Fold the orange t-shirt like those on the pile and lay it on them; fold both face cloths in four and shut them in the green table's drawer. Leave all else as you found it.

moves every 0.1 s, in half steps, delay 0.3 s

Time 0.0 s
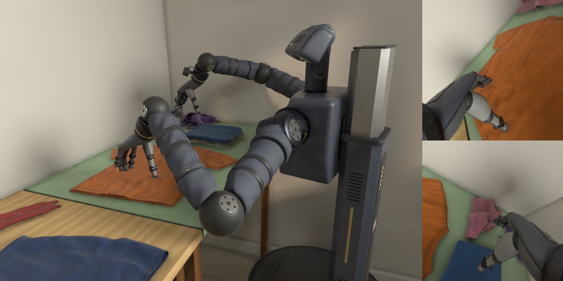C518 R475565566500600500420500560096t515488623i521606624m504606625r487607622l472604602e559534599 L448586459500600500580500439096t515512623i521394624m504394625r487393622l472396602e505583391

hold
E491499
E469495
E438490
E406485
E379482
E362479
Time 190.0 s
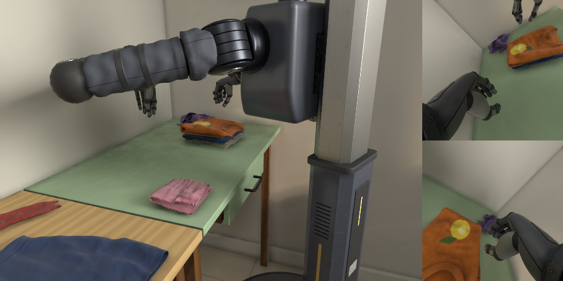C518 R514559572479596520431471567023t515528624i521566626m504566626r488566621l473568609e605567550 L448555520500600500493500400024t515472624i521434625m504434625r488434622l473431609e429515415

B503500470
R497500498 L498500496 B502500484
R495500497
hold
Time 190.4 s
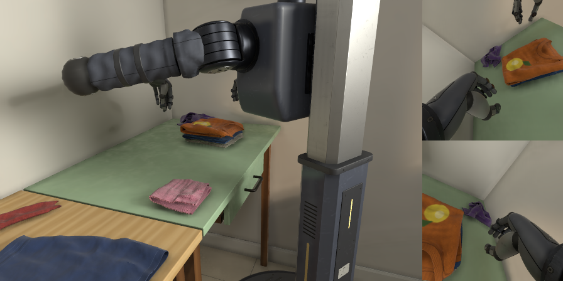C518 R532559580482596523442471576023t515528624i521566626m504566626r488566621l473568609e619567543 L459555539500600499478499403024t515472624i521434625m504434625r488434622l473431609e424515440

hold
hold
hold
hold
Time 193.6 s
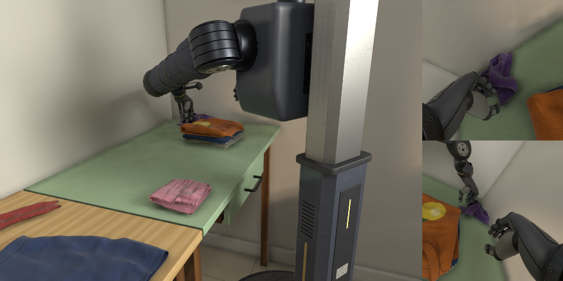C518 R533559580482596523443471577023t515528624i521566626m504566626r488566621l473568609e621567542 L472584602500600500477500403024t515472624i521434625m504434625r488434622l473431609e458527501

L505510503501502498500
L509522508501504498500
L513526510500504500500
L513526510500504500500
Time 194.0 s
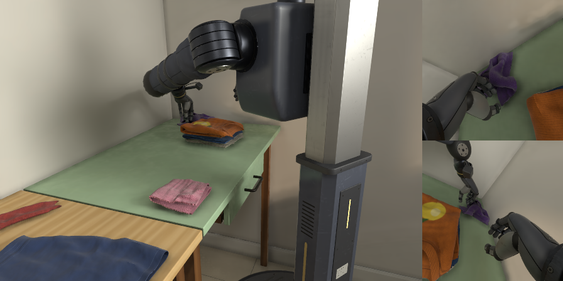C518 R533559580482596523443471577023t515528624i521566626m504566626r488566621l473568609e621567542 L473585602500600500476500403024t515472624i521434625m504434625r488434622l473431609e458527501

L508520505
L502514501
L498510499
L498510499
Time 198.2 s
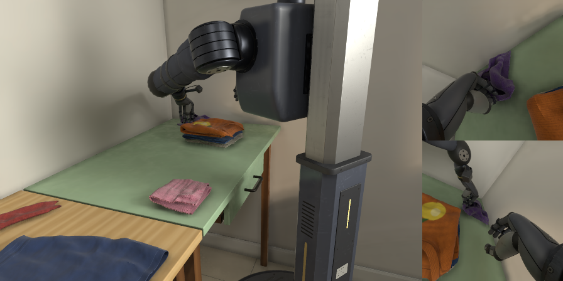C518 R533559580482596523443471577023t515528624i521566626m504566626r488566621l473568609e621567542 L473587604500600500474500404000t515453621i521442626m503447624r488451622l472449609e461528502

L483482482
L483482482
L483482482
L483482482
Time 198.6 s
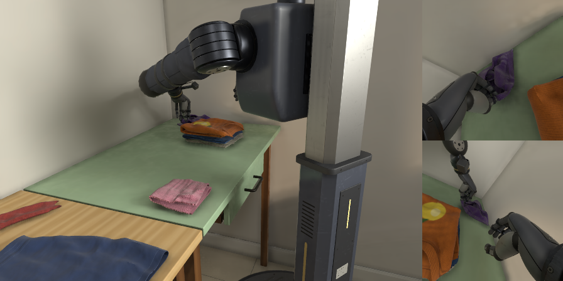C518 R533559580482596523443471577023t515528624i521566626m504566626r488566621l473568609e621567542 L469583600500600500474500404000t515453621i521441626m503447624r488451622l472449609e455527498

L483484482
L483484482
L483482482
L486484484
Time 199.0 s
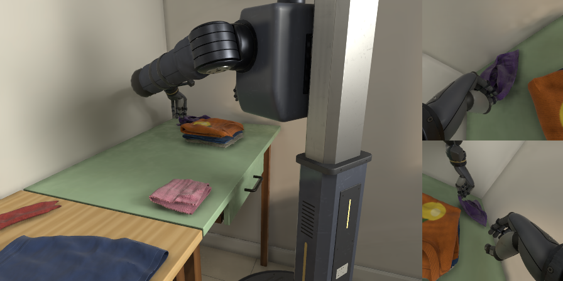C518 R533559580482596523443471577023t515528624i521566626m504566626r488566621l473568609e621567542 L465579596500600500474500404000t515453621i521441626m503447624r488451622l472449609e450526494

hold
hold
hold
hold
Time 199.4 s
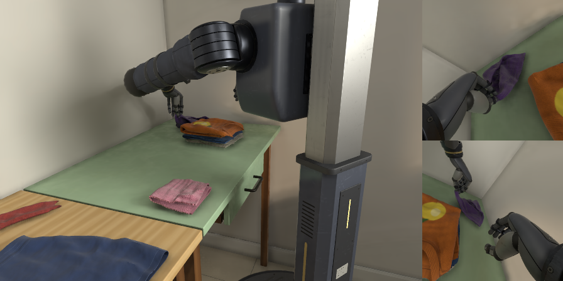C518 R533559580482596523443471577023t515528624i521566626m504566626r488566621l473568609e621567542 L462575592500600500474500404000t515453621i521441626m503447624r488451622l472449609e446525490

L498500499
B500500504
B499500513
B497500527
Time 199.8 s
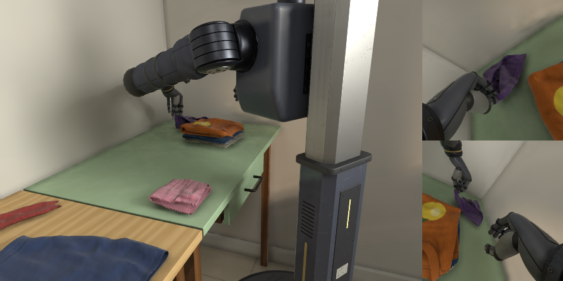C518 R533559580482596523443471577023t515528624i521566626m504566626r488566621l473568609e621567542 L462575592500600500474500404000t515453621i521441626m503447624r488451622l472449609e445525490

R497500498 L497500498 B496500540
B495500552
B494500561
L500500497 B493500568
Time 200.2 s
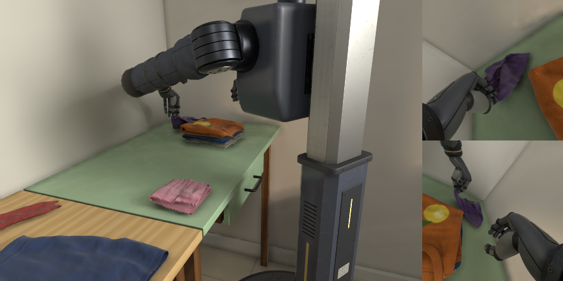C518 R529559579481596522440471575023t515528624i521566626m504566626r488566621l473568609e618567544 L457576588500600500477500403000t515453621i521441626m503447624r488451622l472449609e444525485

L500498497 B493500572
R500498497 B493500574
B493500574
L500500500 B493500571
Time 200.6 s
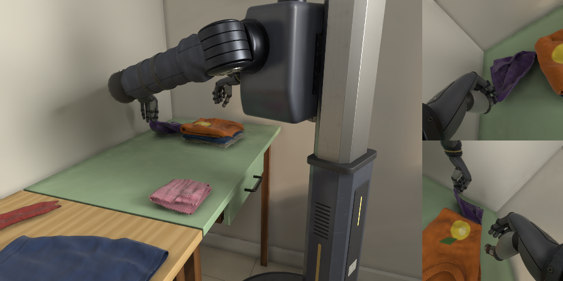C518 R508559569478596519428471563023t515528624i521566626m504566626r488566621l473568609e602567550 L435576564500600500495500400000t515453621i521441626m503447624r488451622l472449609e442525462

B493500566
B494500558
B495500549
R501500502 L501500502 B496500537
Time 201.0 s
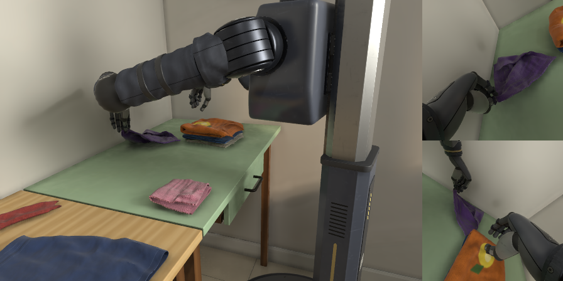C518 R485559551474596513416471546023t515528624i521566626m504566626r488566621l473568609e581567554 L415575531501600500517500401000t515453621i521441626m503447624r488451622l472449609e444525432

L502500504 B497500524
R502500504 B499500511
L502500506498500501500
R502502504
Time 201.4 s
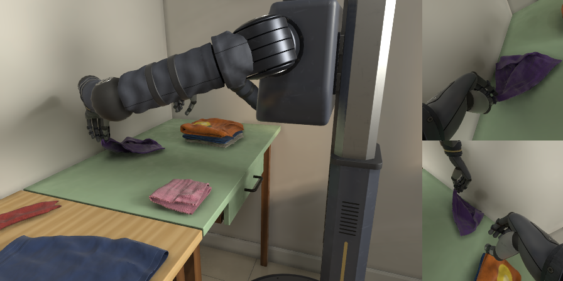C518 R472559536473596509410471532023t515528624i521566626m504566626r488566621l473568609e566567554 L406575505501600500532500405000t515453621i521441626m503447624r488451622l472449609e450525413

hold
hold
hold
L500500478
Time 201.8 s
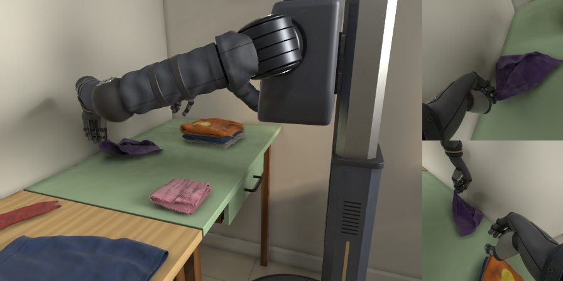C518 R471559535472596509409471530023t515528624i521566626m504566626r488566621l473568609e565567554 L406576503500600500534500406000t515453621i521441626m503448624r488451622l472449609e451525411

L498500460
L499500451
L499498451500502500500
L499498451
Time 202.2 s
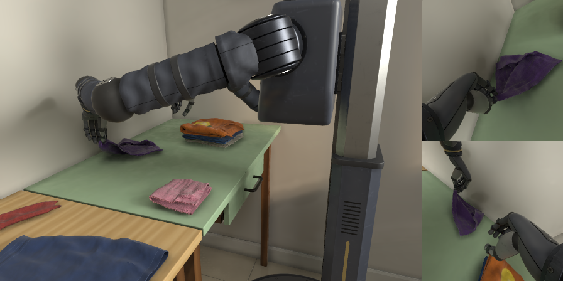C518 R471559535472596509409471530023t515528624i521566626m504566626r488566621l473568609e565567554 L406575501500600500534500406000t515453621i521441626m503448624r488451622l472449609e451525409

L499500452
L501502456
L505502461
L508502462
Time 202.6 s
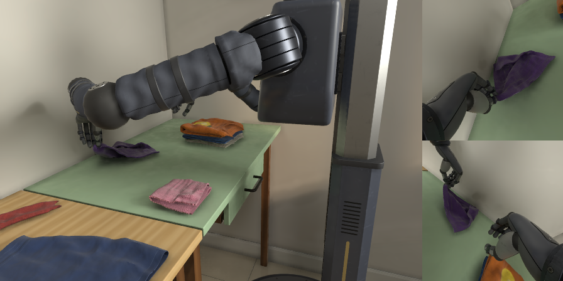C518 R471559535472596509409471530023t515528624i521566626m504566626r488566621l473568609e565567554 L405575491500600500533500406000t515453621i521441626m503448624r488451622l472449609e451526399

L510502463
L509502464
L508502462
L508502462e508494462
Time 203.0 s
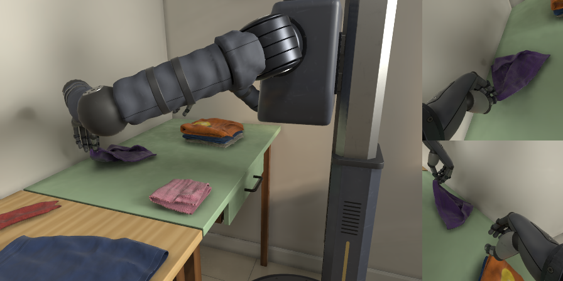C518 R471559535472596509409471530023t515528624i521566626m504566626r488566621l473568609e565567554 L406576481500600500533500406000t515453621i521441626m503448624r488451622l472449609e452526390

L507502465e509494464
L504502479e506498478
hold
hold
